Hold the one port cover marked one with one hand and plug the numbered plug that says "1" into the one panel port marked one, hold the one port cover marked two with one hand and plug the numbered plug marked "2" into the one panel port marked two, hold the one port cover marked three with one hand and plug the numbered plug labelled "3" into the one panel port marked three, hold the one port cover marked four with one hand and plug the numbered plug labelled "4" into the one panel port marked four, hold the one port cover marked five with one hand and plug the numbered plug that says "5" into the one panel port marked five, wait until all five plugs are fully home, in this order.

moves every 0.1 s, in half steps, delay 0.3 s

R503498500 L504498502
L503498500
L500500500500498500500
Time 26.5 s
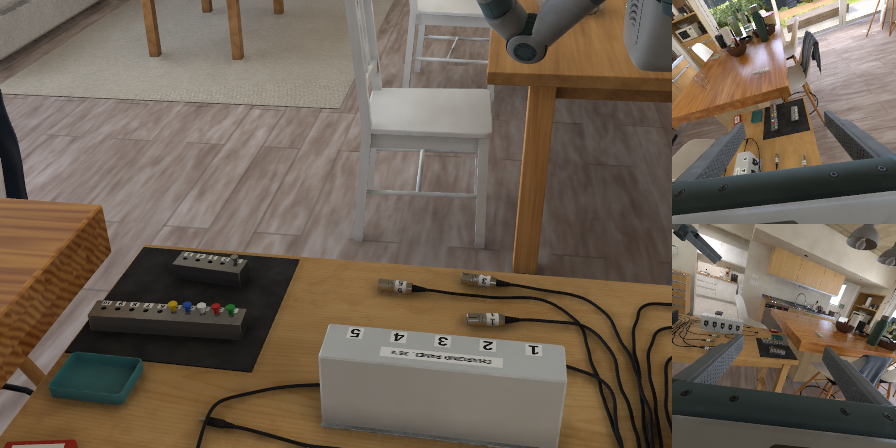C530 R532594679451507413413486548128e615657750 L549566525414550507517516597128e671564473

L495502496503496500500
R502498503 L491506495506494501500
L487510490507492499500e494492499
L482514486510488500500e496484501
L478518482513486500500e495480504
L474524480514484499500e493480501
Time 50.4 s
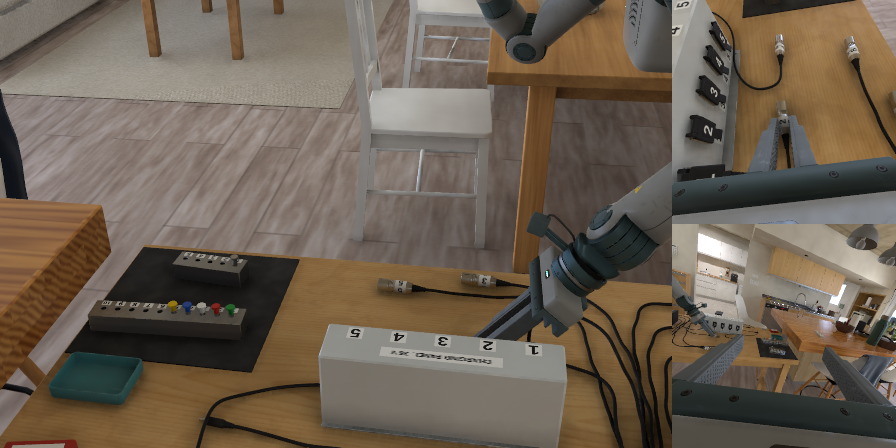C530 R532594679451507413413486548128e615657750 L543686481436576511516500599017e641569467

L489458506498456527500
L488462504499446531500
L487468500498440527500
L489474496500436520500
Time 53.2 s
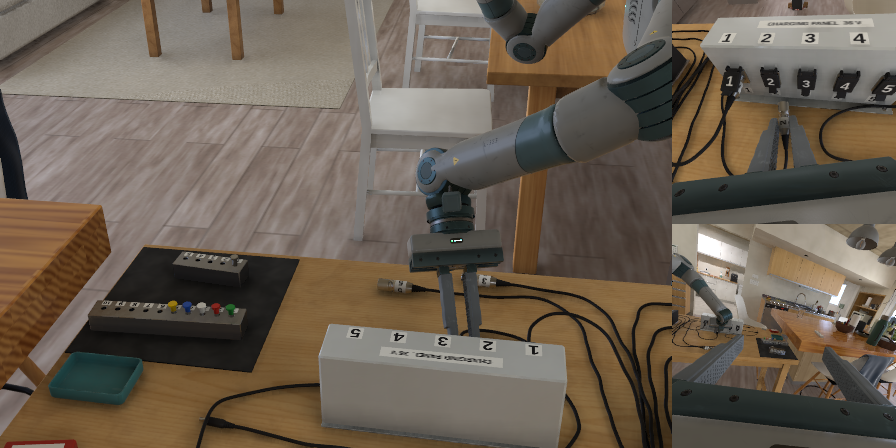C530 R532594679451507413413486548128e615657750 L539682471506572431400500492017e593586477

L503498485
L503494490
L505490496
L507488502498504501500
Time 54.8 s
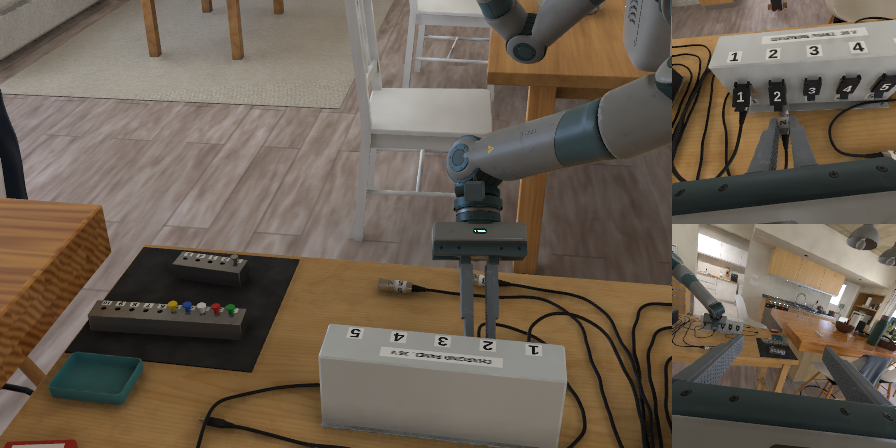C530 R532594679451507413413486548128e615657750 L543677470495573432400500508017e605585472

L500484490504504499500
L497498487
L497508487
L499516488498500497500
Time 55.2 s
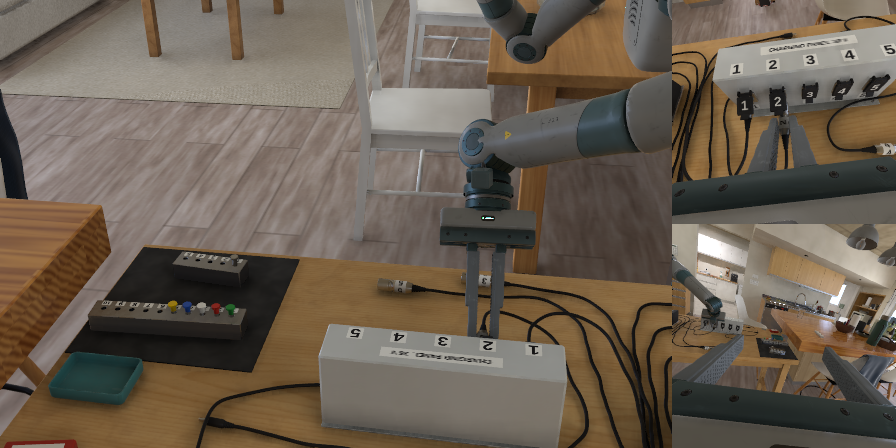C530 R532594679451507413413486548128e615657750 L543672470490576436401500515017e613583470

L499518488498500494500
L500514490497500490500
L501508492497500487500
L502498496497500480500
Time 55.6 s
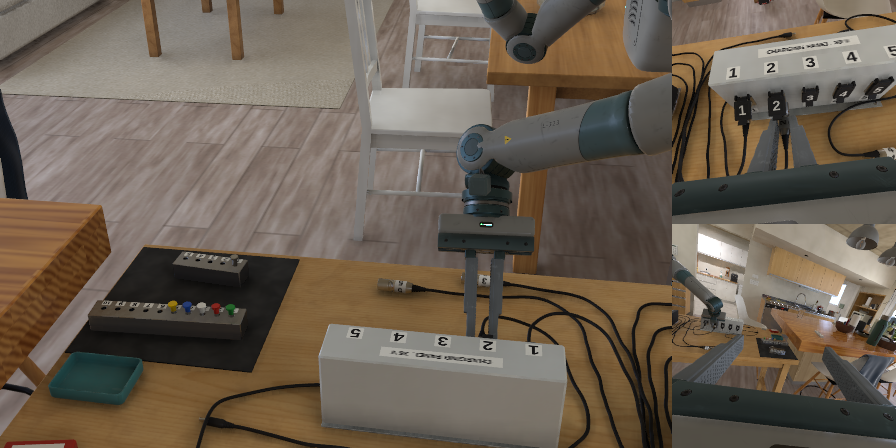C530 R532594679451507413413486548128e615657750 L543674467491576436401501515017e613583470

L503492498495500471500
L506488501495500464500
L507488499492500458500
L510490500491500456500
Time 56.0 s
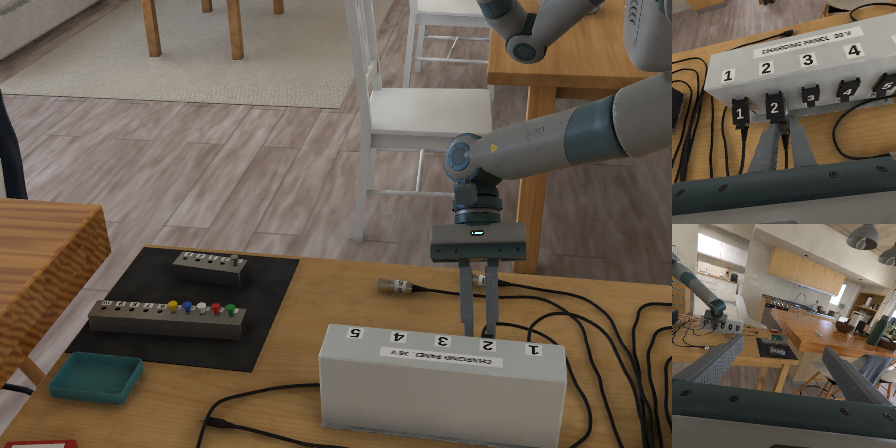C530 R532594679451507413413486548128e615657750 L542676466499576435402511515017e609584471

L510492500490500455500e422506533
L510494500490500455500e420504537
L506494501492502453500
L504494502492502453500
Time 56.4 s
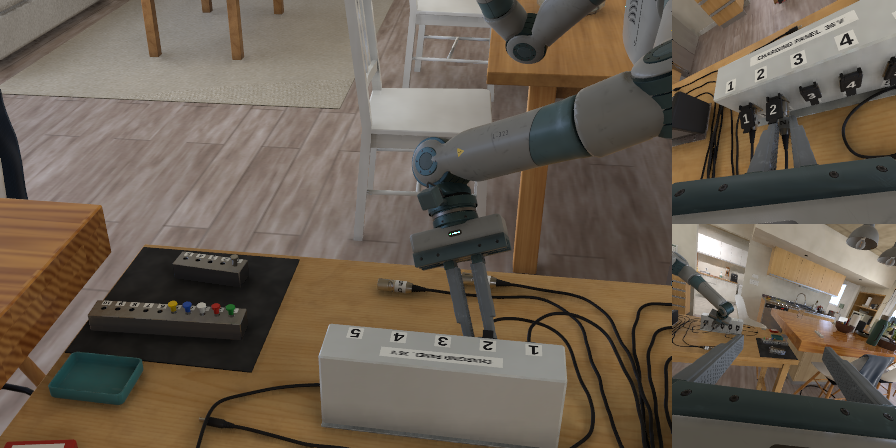C530 R532594679451507413413486548128e615657750 L543674466517571431408536514017e598585475

L503494500492502453500
L503496500491500456500
L503496500491500459500
L501496502493500468500
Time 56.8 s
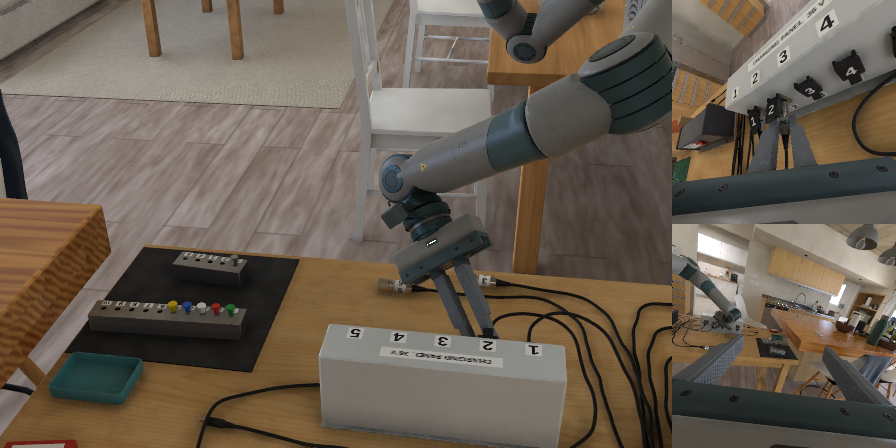C530 R532594679451507413413486548128e615657750 L544674465536559428422562512017e585586481

L502496503496500475500
L501494502497500487500
hold
L503496500
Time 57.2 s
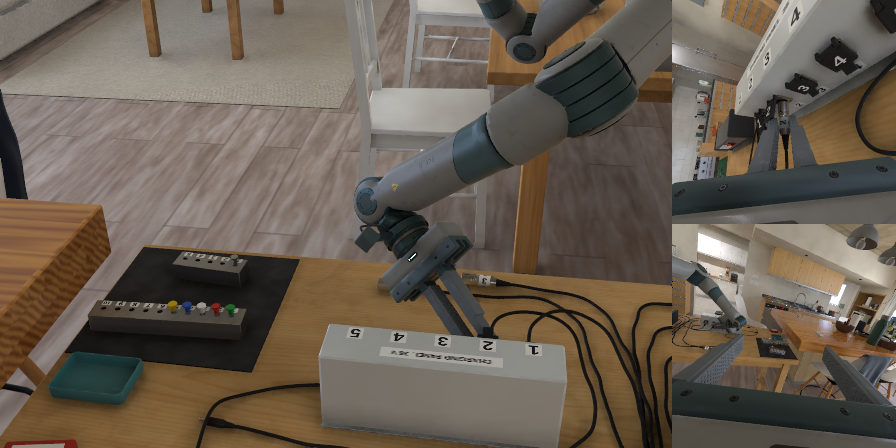C530 R531595679451507413413486548128e615657750 L544674465549545425439579508017e574590489

hold
hold
L502498499
L503498498
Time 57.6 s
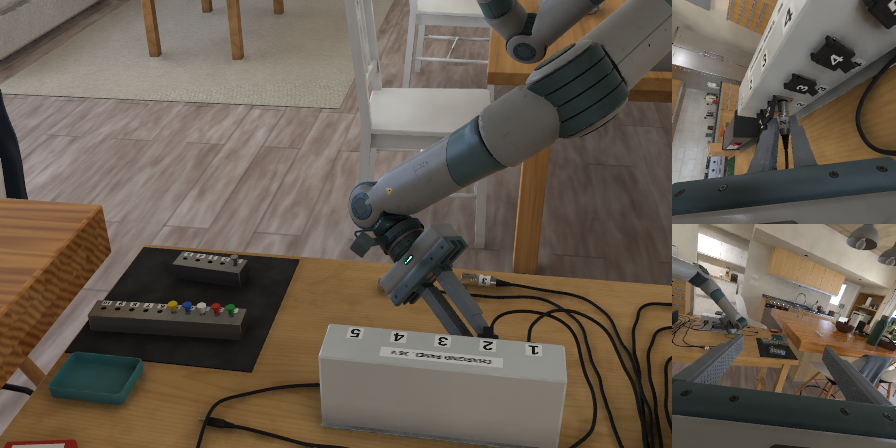C530 R532594679451507413413486548128e615657750 L544673465550543425442581508017e572591491

L502498496499502498500
L501496494
L501496492
L500496487500500500500
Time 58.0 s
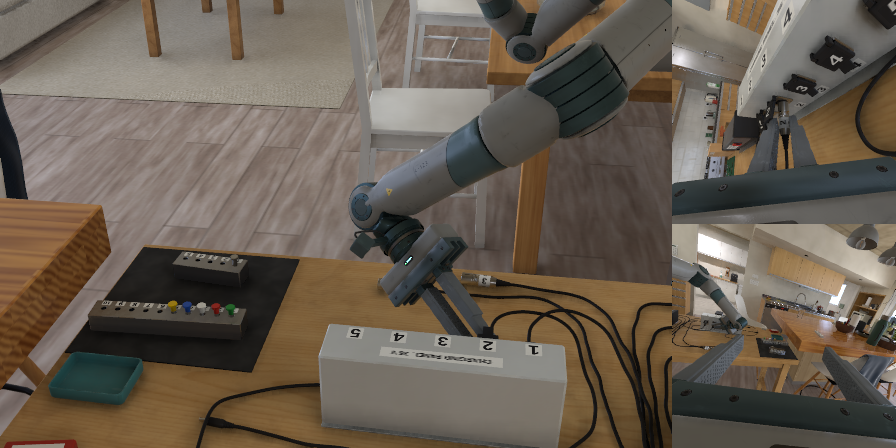C530 R532594679451507413413486548128e615657750 L544674465550543425442581508017e572591491

hold
L501498484
hold
hold
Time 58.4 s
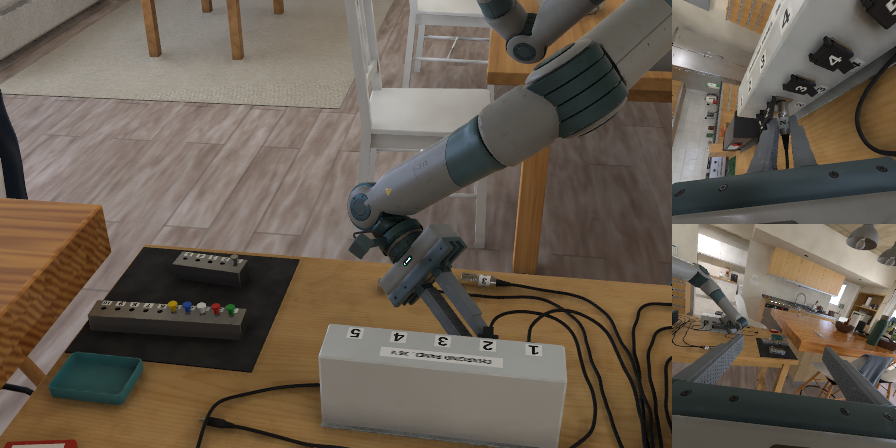C530 R532595680451507413413486548128e615657750 L544674465551543426443582508017e572591491

hold
L504496492
L505496496
L504496499
hold
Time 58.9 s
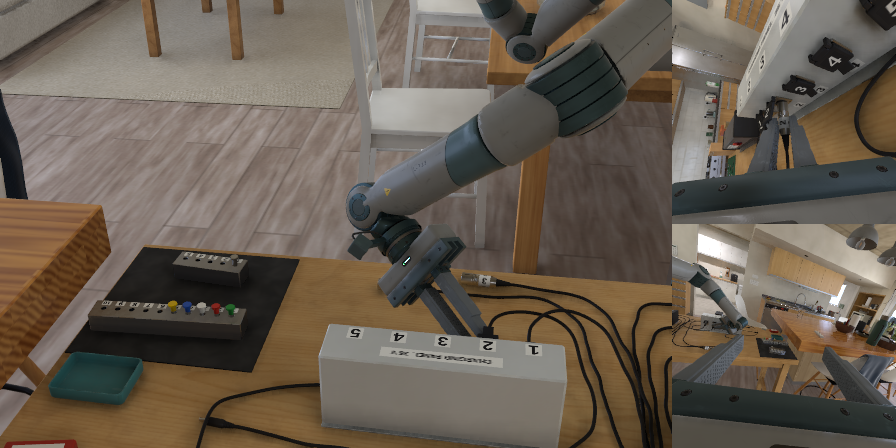C530 R532595680451507413413486548128e615657750 L544674465551544426443582508017e572591491

hold
L505496496
hold
R503498500
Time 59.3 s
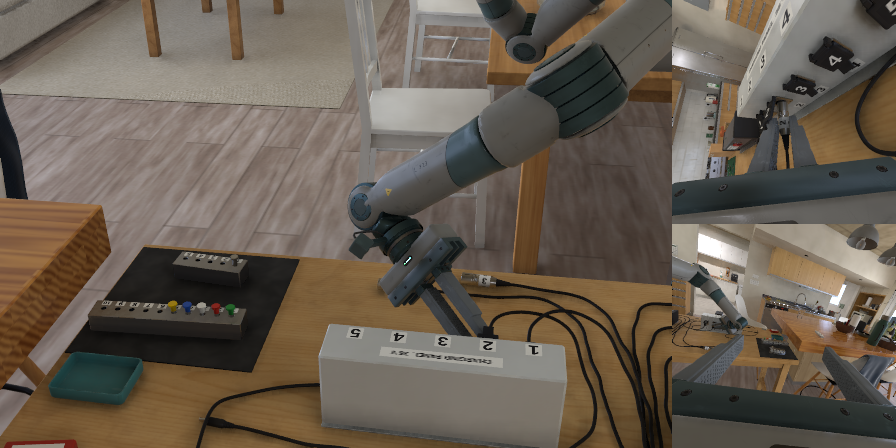C530 R532594679451507413413486548128e615657750 L544674465551543425443582508017e572591491

R503498500
L504498495
hold
L504496495
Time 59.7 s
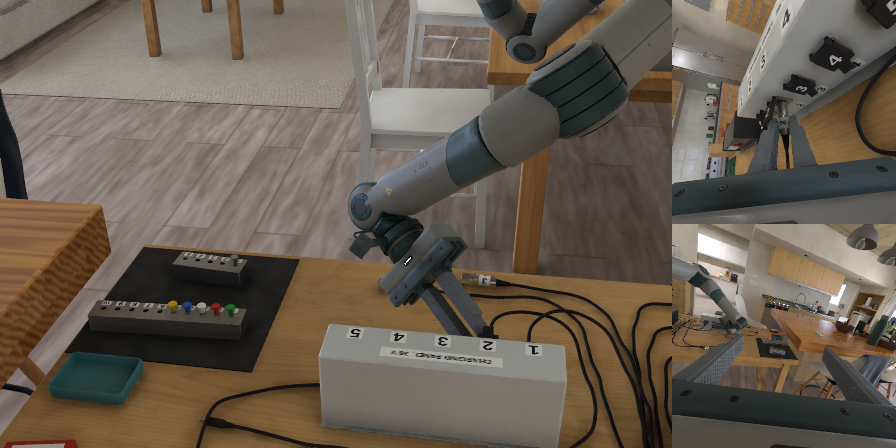C530 R532595679451507413413486548128e615657750 L544673465551543425443582508017e572591491

hold
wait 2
L501496494
L501498494
L502500496
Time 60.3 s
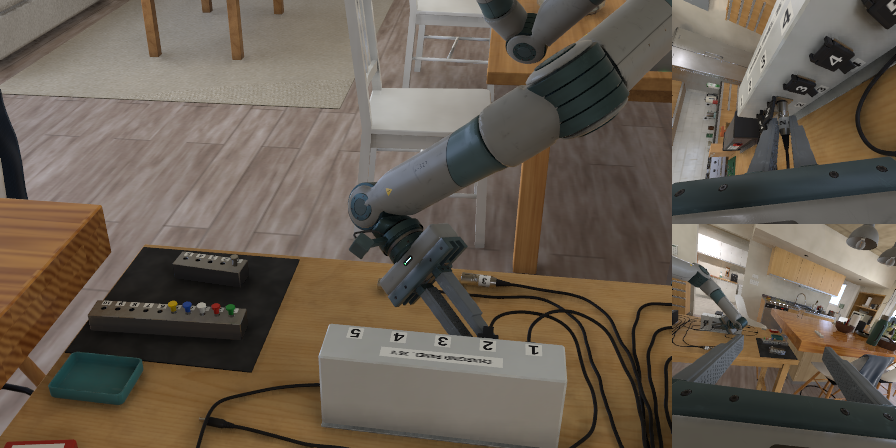C530 R532594679451507413413486548128e615657750 L544673465551543425443582508017e572591491

L504500495
hold
L505500494
L505498494
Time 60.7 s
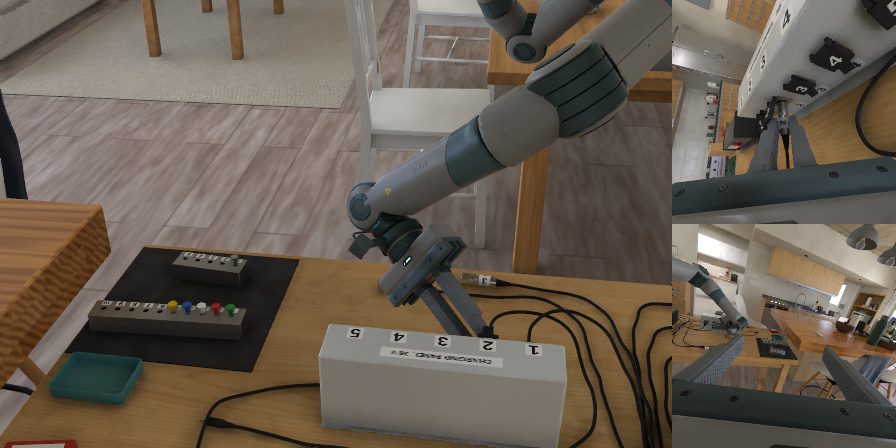C530 R532594679451507413413486548128e615657750 L544673465551543425443582508017e572591491

L507496492
hold
L507494492
L505494494
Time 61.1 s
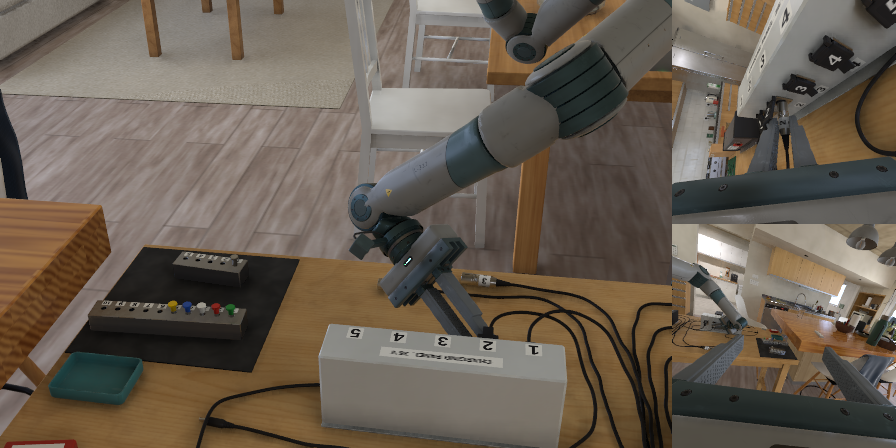C530 R532594680451507413413486548128e615657750 L544674465551543425443582508017e572591491

L505492494
L504494495
L501494494
L498496494
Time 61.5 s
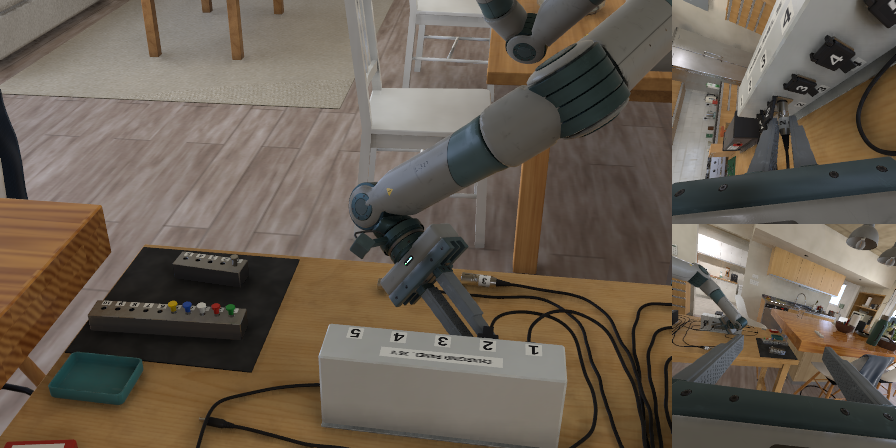C530 R532595679451507413413486548128e615657750 L544673465551543425443582508017e573591490

L496498495
hold
L496500495
L495502496
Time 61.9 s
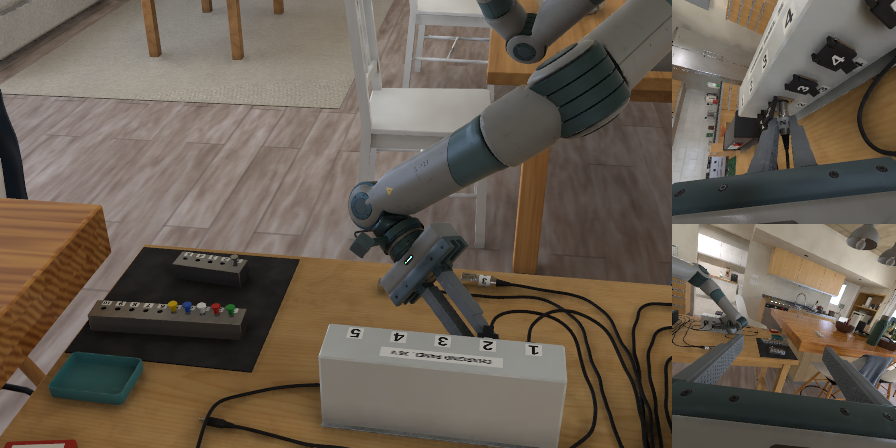C530 R532594679451507413413486548128e615657750 L544673465551543426443582508017e572591491

L496504495
hold
L501502494
L504502495
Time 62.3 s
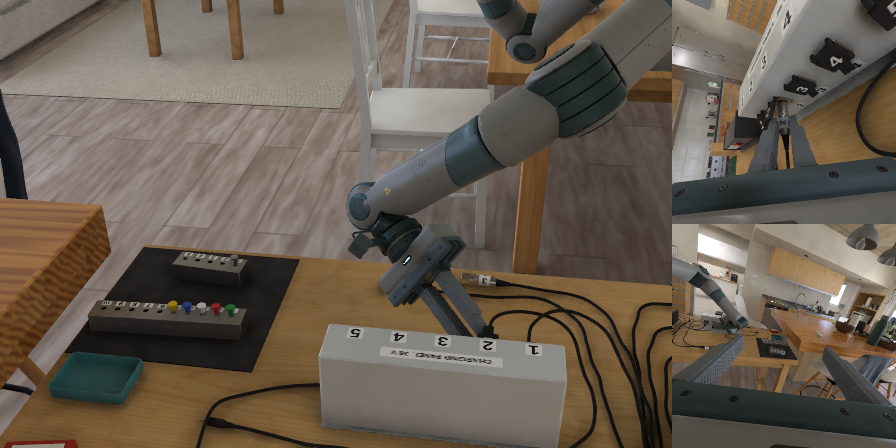C530 R532594679451507413413486548128e615657750 L544673465551543426443582508017e572591491

L505502494
L508500494
L509498493
L509498493
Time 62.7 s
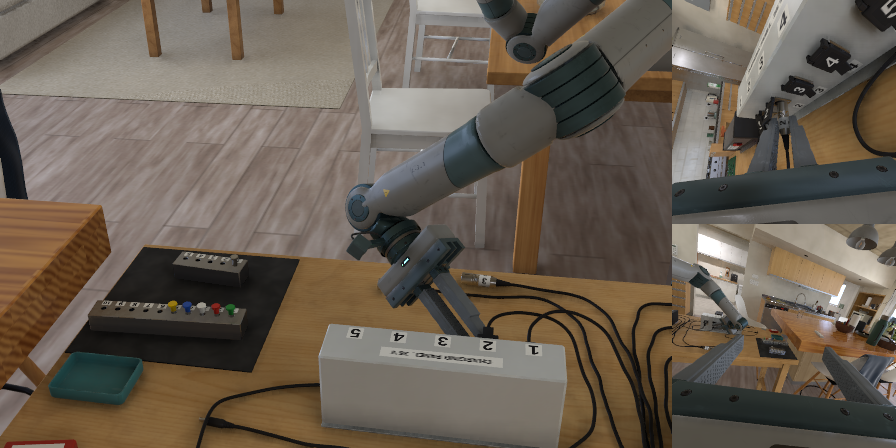C530 R532594680451507413413486548128e615657750 L543674465551543425443582508017e571592492

L509496493
L508494494
L508494494
L508494494
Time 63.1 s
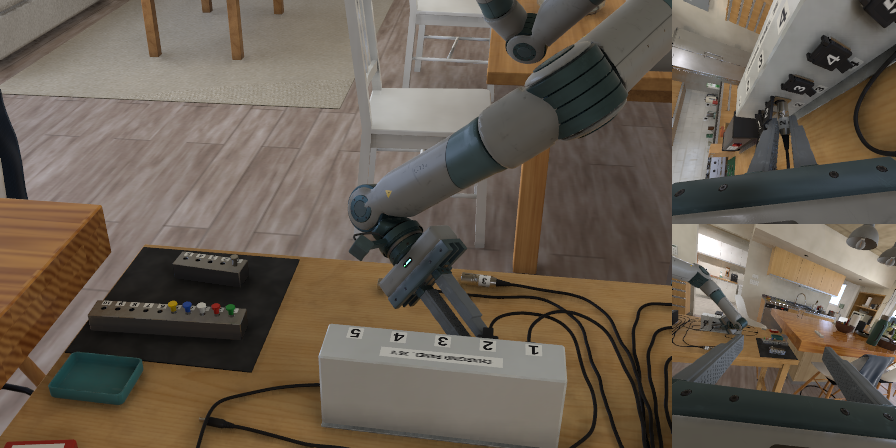C530 R532595679451507413413486548128e615657750 L544674465551543425443582508017e572592491

L505492494
hold
L504492495
L502492493
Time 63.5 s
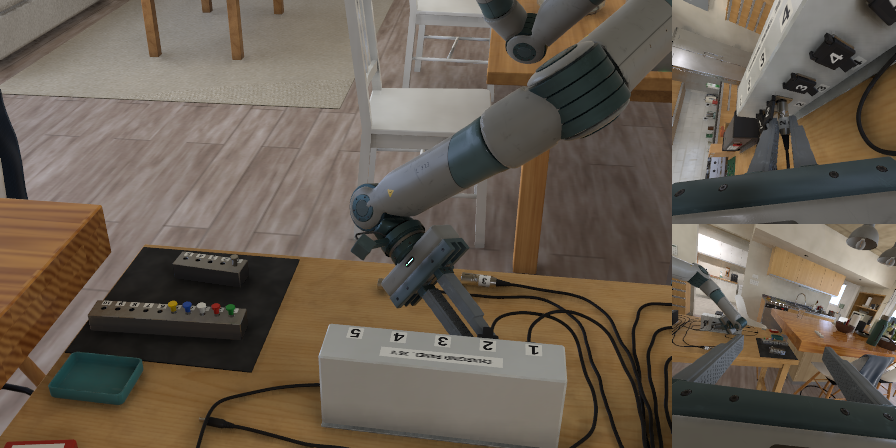C530 R532594679451507413413486548128e615657750 L545674465551543425443582508017e573591490

L501492494
hold
L499494496
L498494494
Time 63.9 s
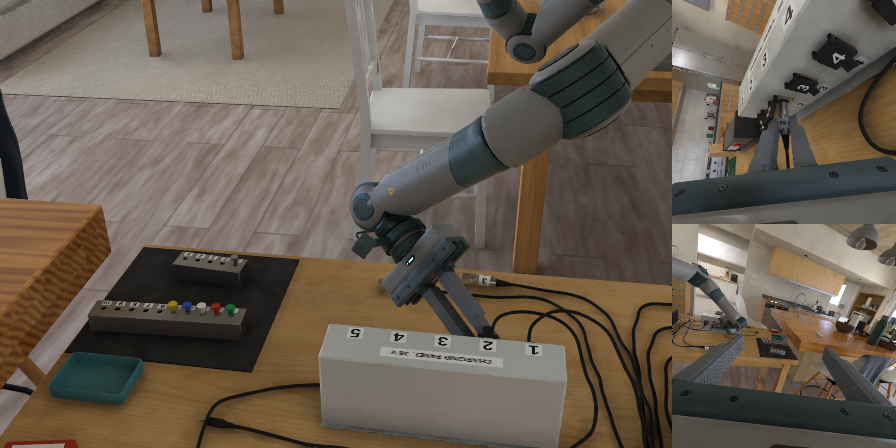C530 R532594679451507413413486548128e615657750 L545673465551543425443582508017e573591490

L496494495
L495494496
L495498496
hold
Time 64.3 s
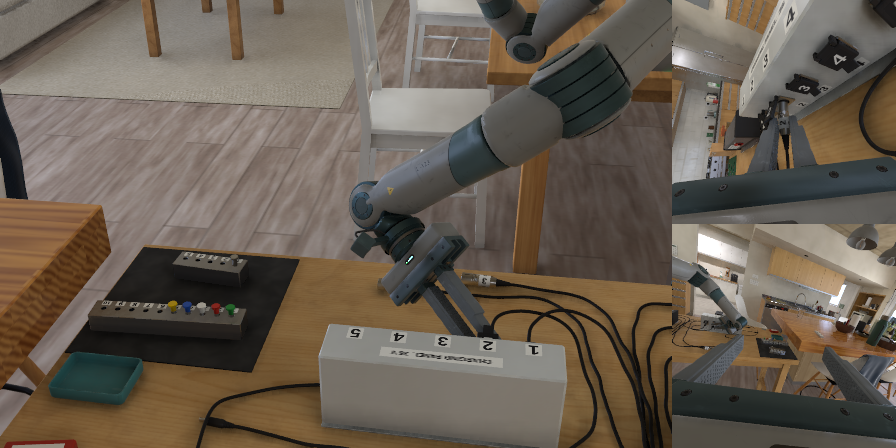C530 R532594679451507413413486548128e615657750 L545673465551543426443582508017e573591490

L496500495
hold
L498502494
L499504496
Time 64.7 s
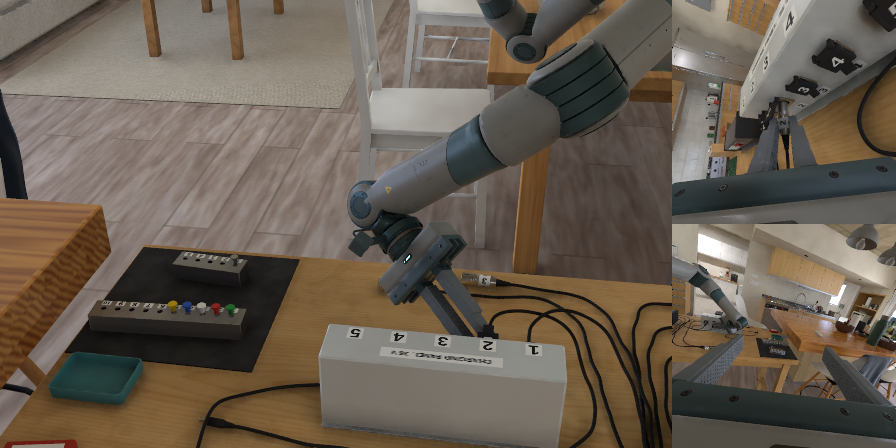C530 R532594680451507413413486548128e615657750 L544673465551543425443582508017e572591491

L499504496
L500500497
L500496497
L501496494502502499500
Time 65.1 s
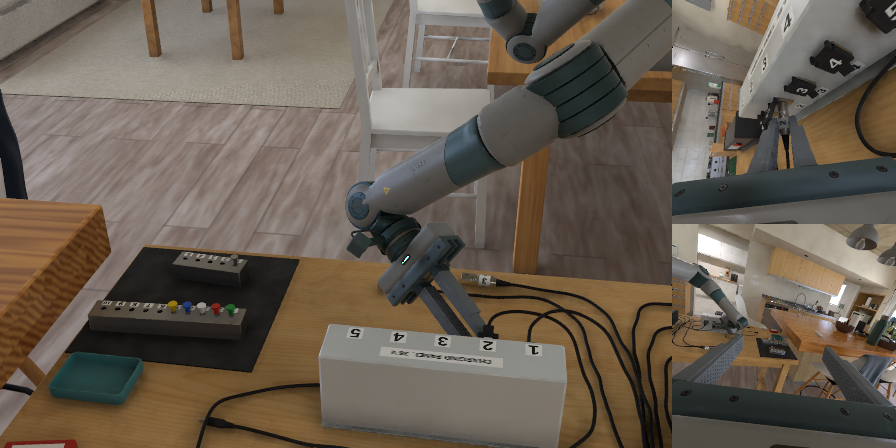C530 R532594680451507413413486548128e615657750 L543673465551542425443582507017e572592491

L500496497500502497500
L500496497498500497500
L500496497
L502496496
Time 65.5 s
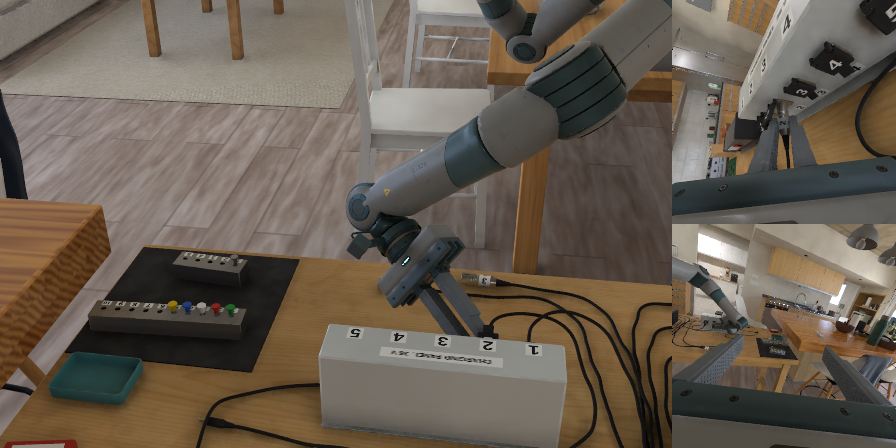C530 R532594679451507413413486548128e615657750 L543673464551542425443582508017e572592491

L502496496
L501496494497500500500
L502496493
hold
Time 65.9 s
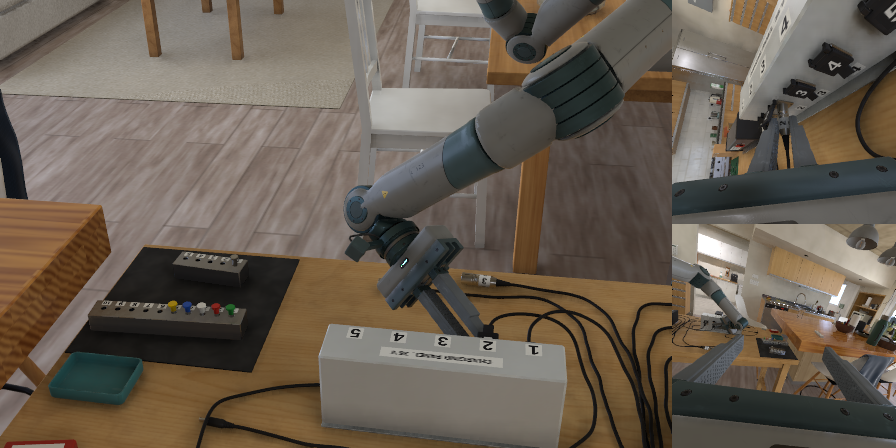C530 R532594679451507413413486548128e615657750 L543673464552541425444583507017e571592492

L502496493
hold
L501496492499500498500
hold
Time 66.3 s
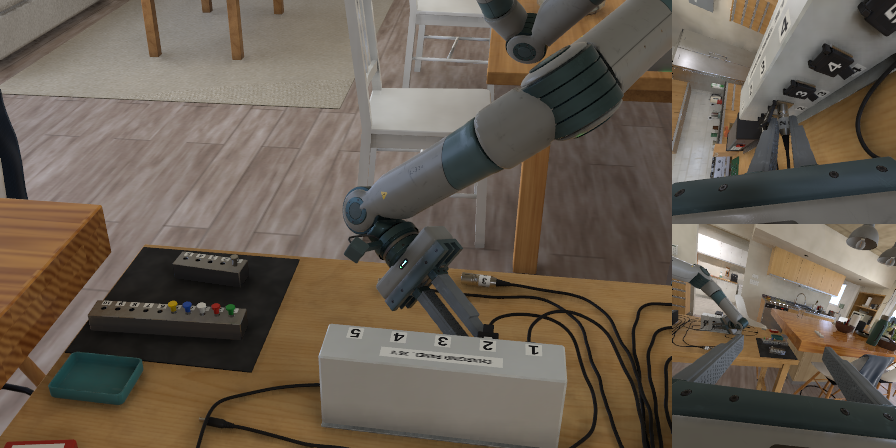C530 R532594679451507413413486548128e615657750 L543673464552541425445583507017e571592492

L502498493500498500500
L504498495
L504498495
L504498492
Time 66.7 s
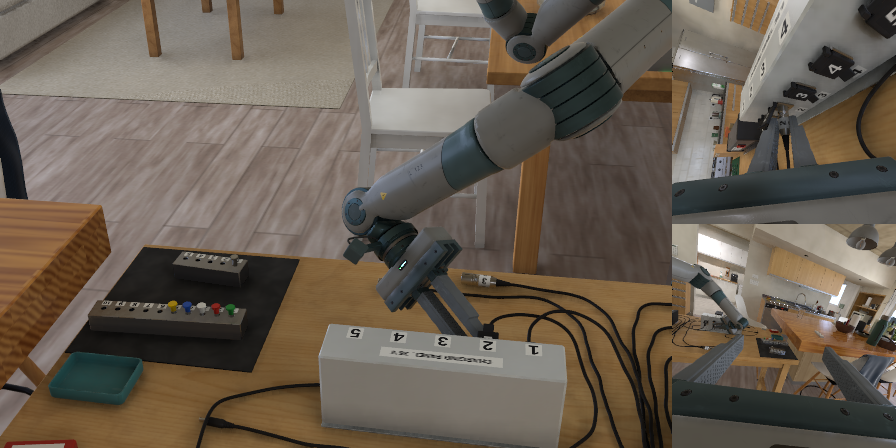C530 R532594679451507413413486548128e615657750 L543673463553540425445583506017e571592492

L503496490497500500500
hold
L503496490
L503496490497500500500
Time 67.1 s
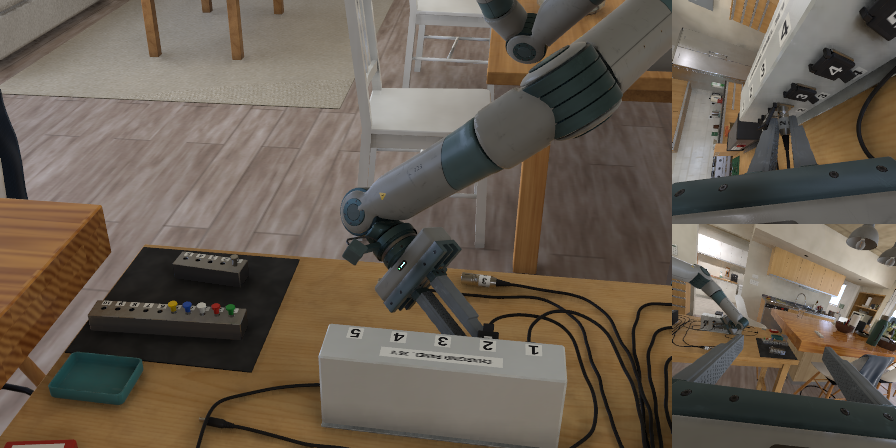C530 R532594680451507413413486548128e615657750 L543673463553541426445583506017e571592492

R503498500
L504498492499500498500
hold
L505498494500498500500
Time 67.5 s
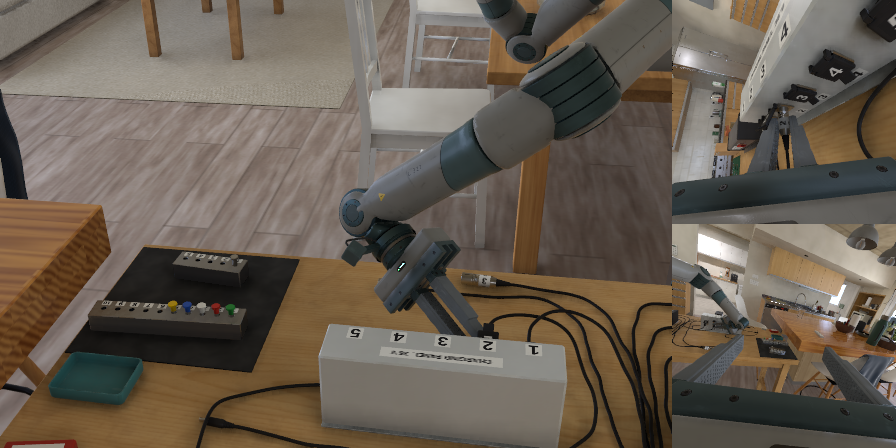C530 R532594680451507413413486548128e615657750 L543673462554541426445583506017e571592492

L503498500500500500500
hold
hold
hold
hold
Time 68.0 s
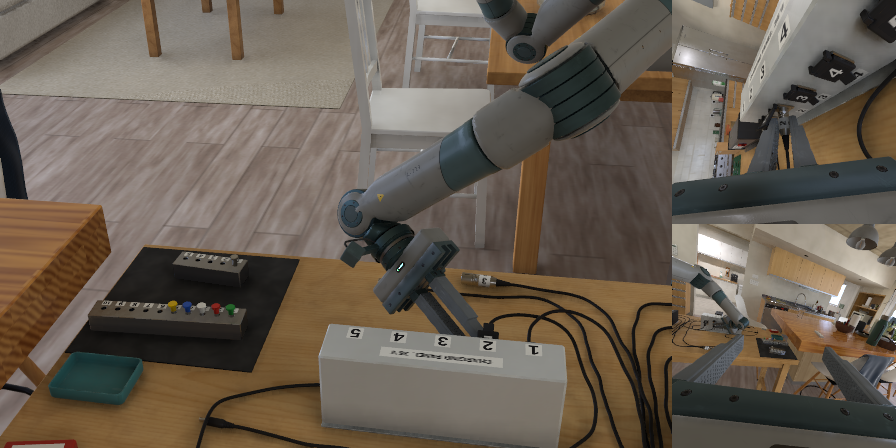C530 R532594680451507413413486548128e615657750 L543673462554541427446584506017e570592492

R503498500 L503496490500502503500
L502496483499504506500
L503494475499504508500
R503498500 L502494470499506508500
L503494472
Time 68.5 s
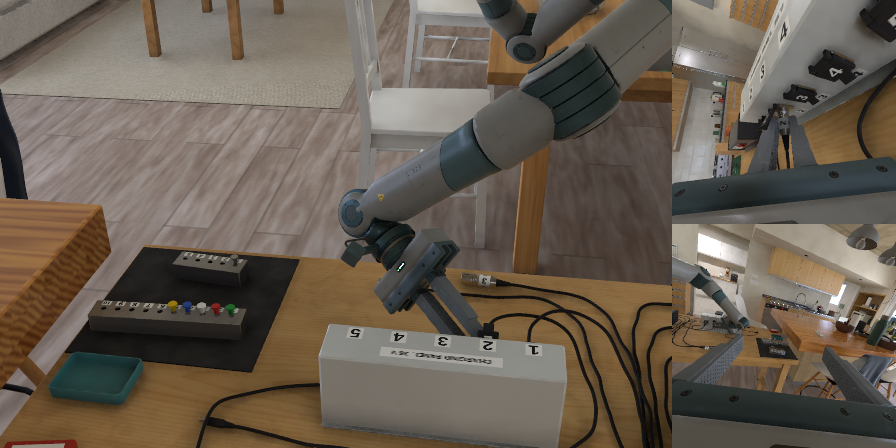C530 R532595679451507413413486548128e615657750 L543673462554541426445584507017e571592492

L504496479
L505496486
R503498498 L504498492
R502498496
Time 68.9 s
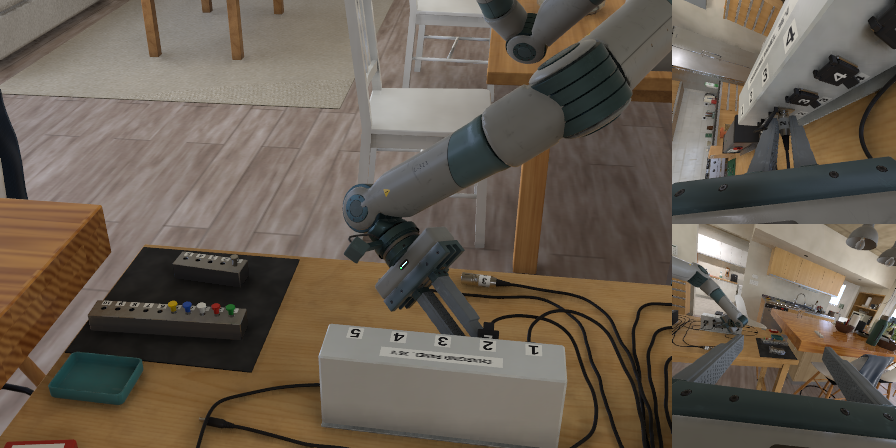C530 R532595680451507413413486548128e615657750 L542673461551545426442581509017e573591490

R504498499 L505498494
L505498494496502501500
hold
R503498500
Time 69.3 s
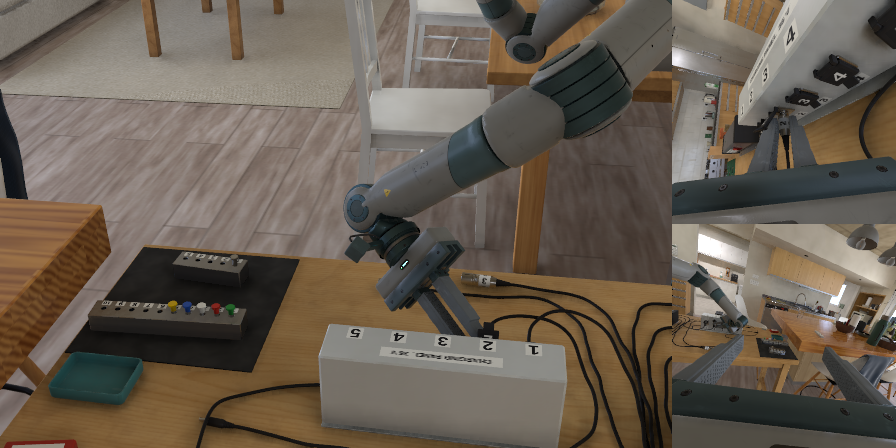C530 R531595679451507413413486548128e615657750 L542673461551544426442581509017e573591490

hold
L505498496
L504500499
hold
L504500499498500501510
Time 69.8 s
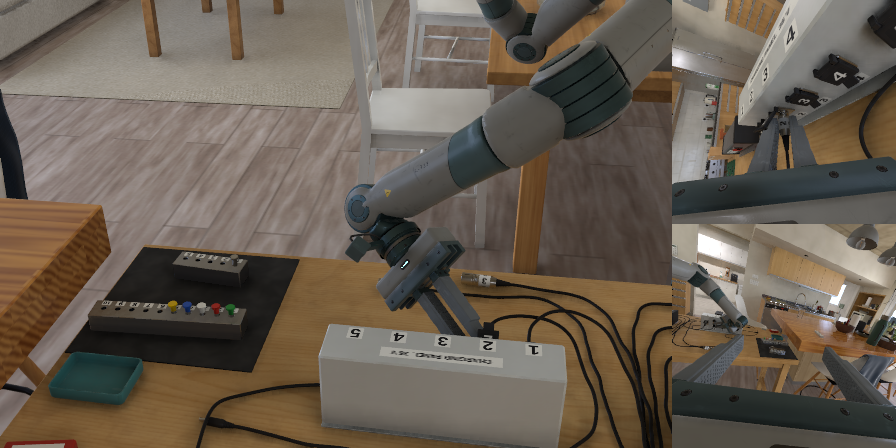C530 R532595679451507413413486548128e615657750 L542673461550544425442581508017e573591490

L503500498498500501506
L504498495
hold
L503496498500500500500
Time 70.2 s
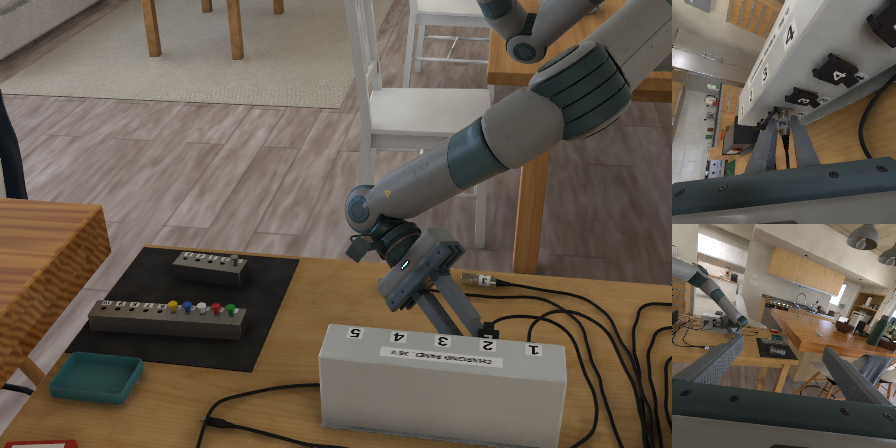C530 R532595679451507413413486548128e615657750 L543673461550543425442581508027e573591490

hold
L502498499
hold
hold
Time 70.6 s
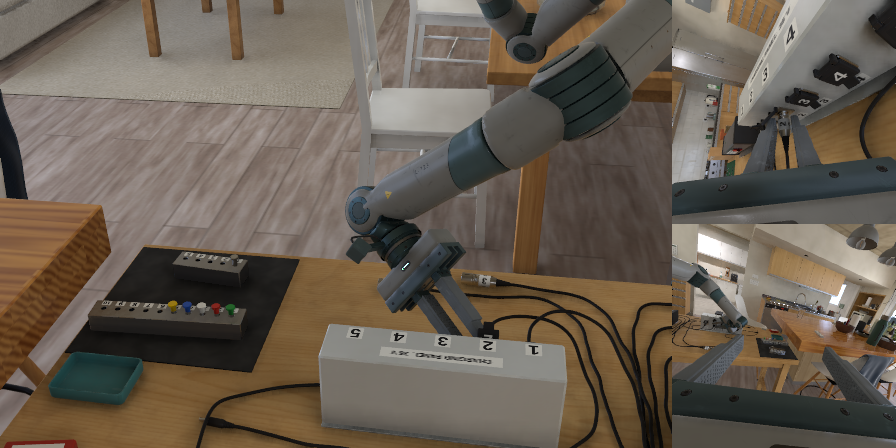C530 R532595679451507413413486548128e615657750 L543673461550543425442581508023e573592490

hold
L505498516
L506496534
L501490550501502502500
L495484555502506506500
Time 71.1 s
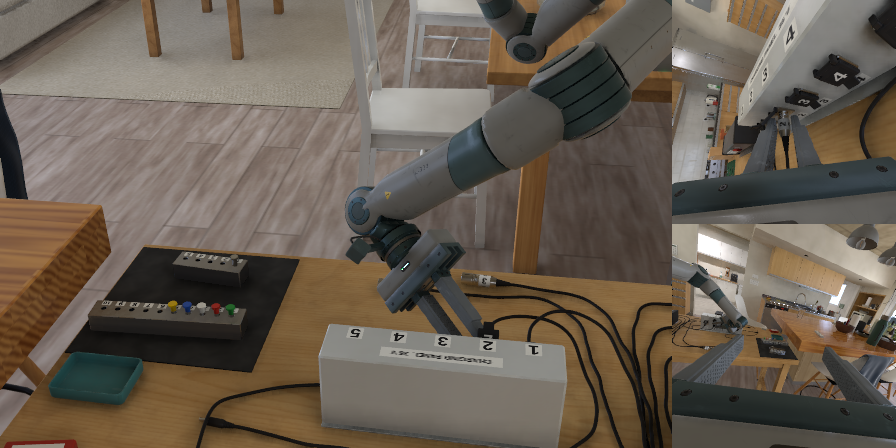C530 R532595679451507413413486548128e615657750 L543673461550543425442581507023e573592490

L495484555505518516500
L500488556509530528503
L510494555514540537500
L513496556515546542500
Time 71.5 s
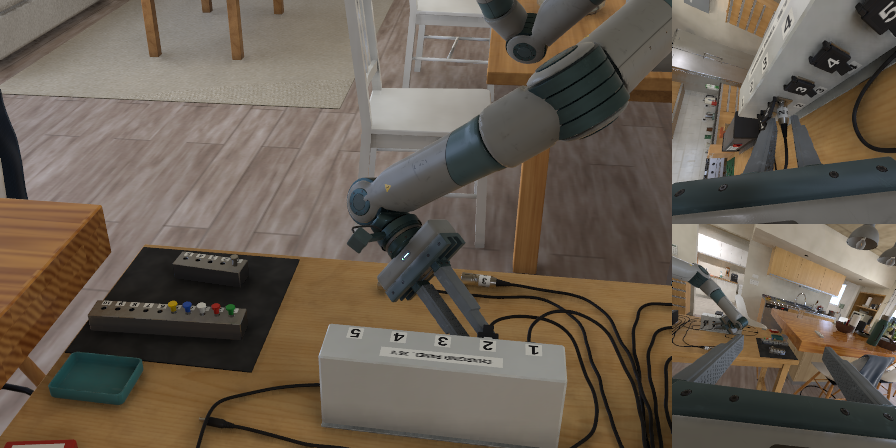C530 R531595679451507413413486548128e615657750 L542672467548544424441580509023e572591491

L513498556516548546500
L513498559516550546500
L514496560517550548500
L514494563518552546503
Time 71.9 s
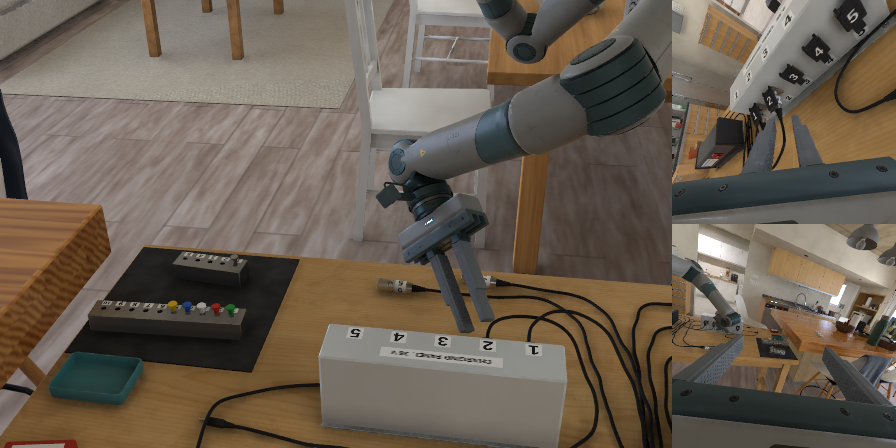C530 R532594679451507413413486548128e615657750 L543671477521556420431566528026e583587483

L512494564518552546500
L513494566517552545503
L515496565516554541500
R502498503 L514496567517554538500
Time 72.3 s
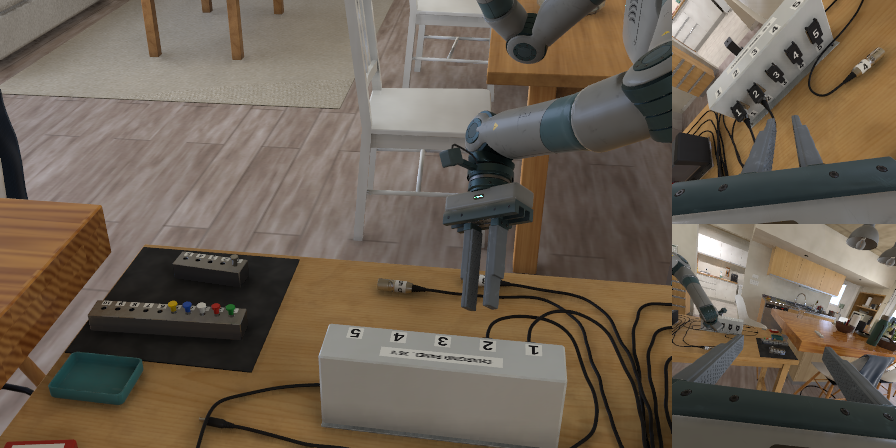C530 R532595679451507413413486548128e615657750 L545671487479564426428541556028e599586475

L516496566514556535500
L516498566513556530500e572474485
L518502565512558526500e564468488
L519508564510560520500e553464497
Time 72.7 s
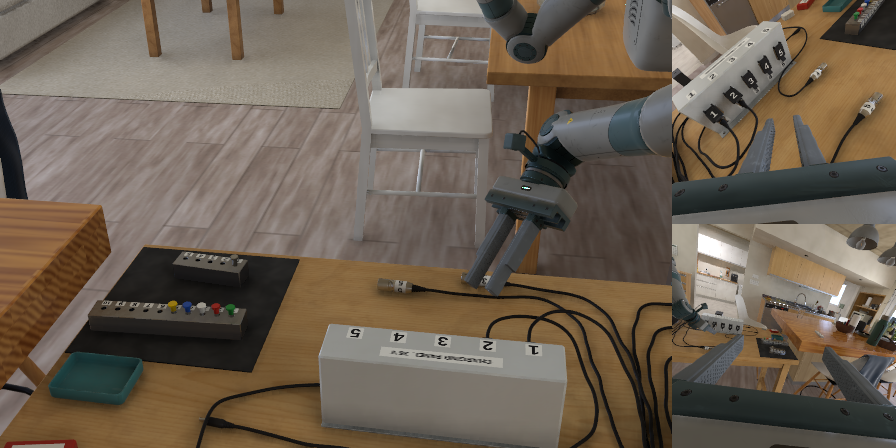C530 R532595679451507413413486548128e615657750 L547670499442561446443517580031e616585469

L521516562508564514500e548464496
L522522561503568508500
L524526557500568503500
L523528553500566500500
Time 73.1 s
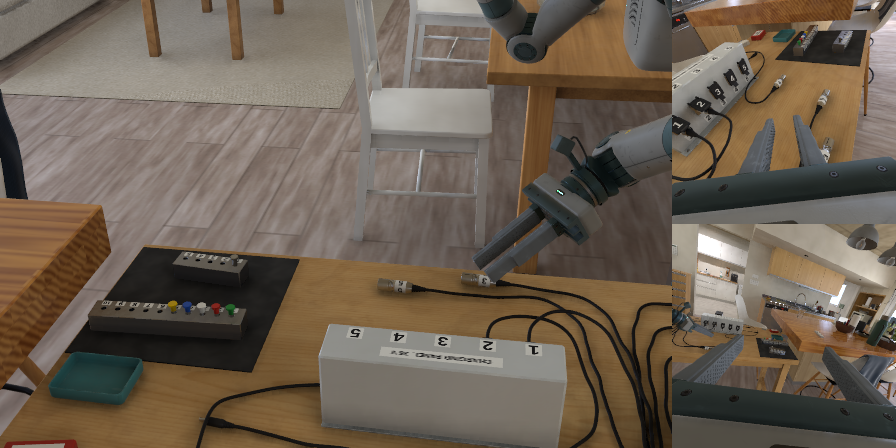C530 R532594679451507413413486548128e615657750 L549670510418552475472502596031e628580467

L522526541499554498500
L518520526499540498500
L511512514499522498500
hold
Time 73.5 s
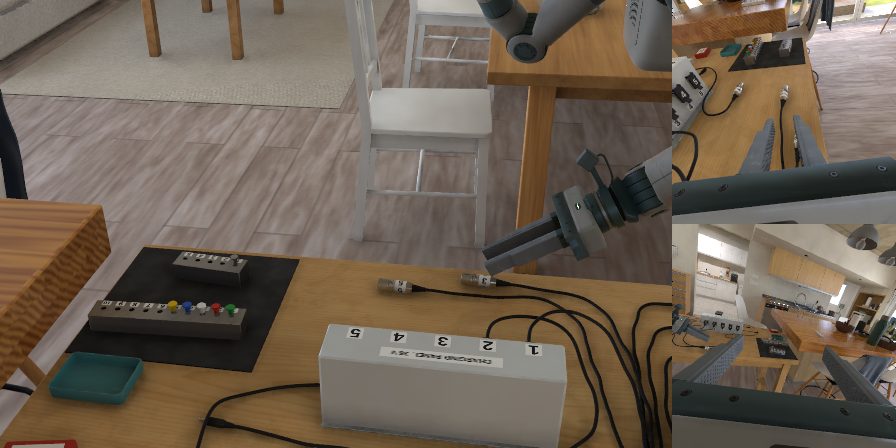C530 R532594679451507413413486548128e615657750 L553674521413549510511500599031e634574467

hold
hold
hold
hold
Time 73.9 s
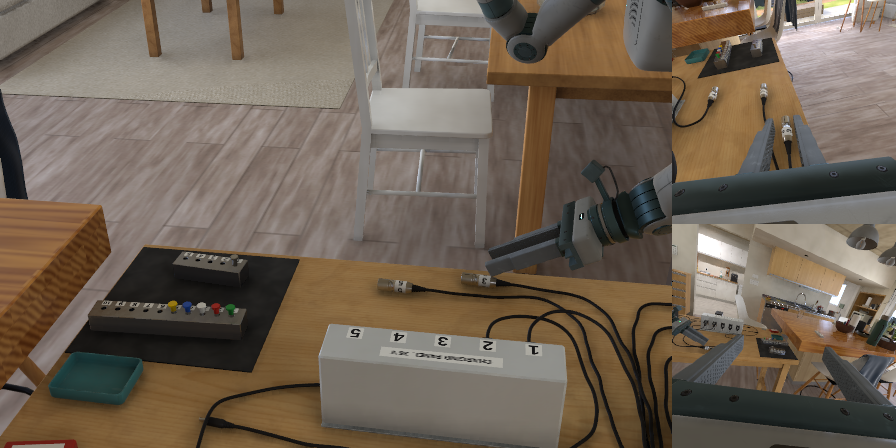C530 R532594679451507413413486548128e615657750 L555677525417550525529500596031e636573467

hold
L502500499
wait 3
L496510505500502500496
L492522506
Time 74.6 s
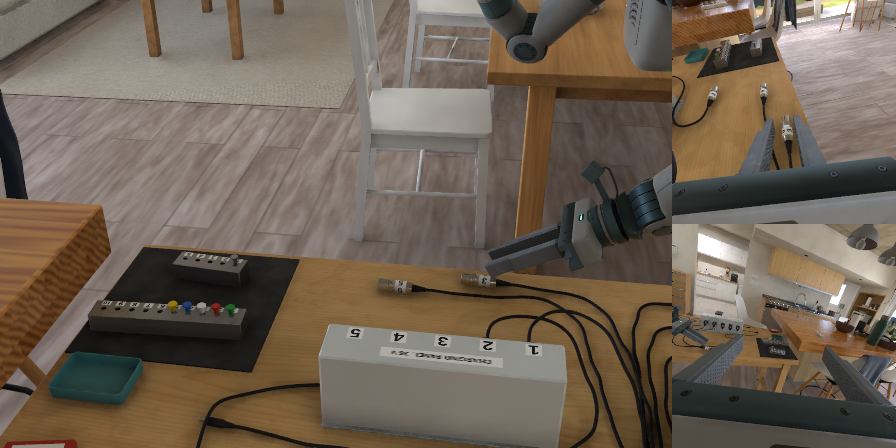C530 R532594679451507413413486548128e615657750 L555677524417550525529500596031e636573467

L492530506
L495530504
L500530503e462522504
L503526500e464520503
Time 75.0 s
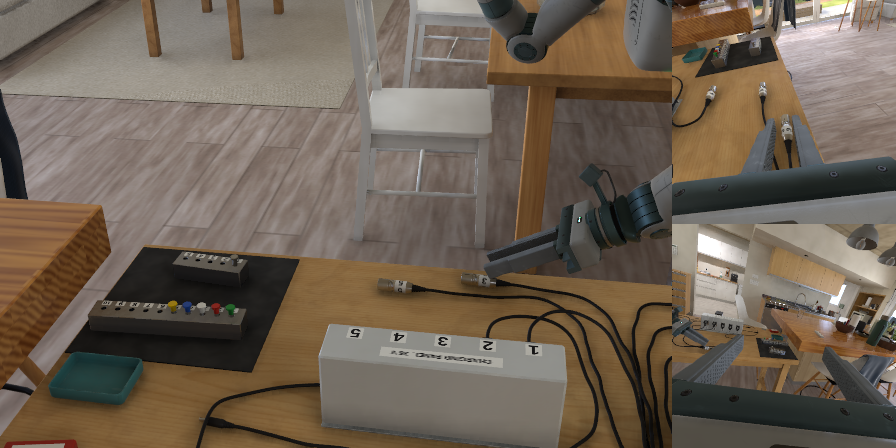C530 R532594679451507413413486548128e615657750 L554679525417550525529500596027e634575467

L503516500e473514501
L503508500
hold
L503498500500500500473
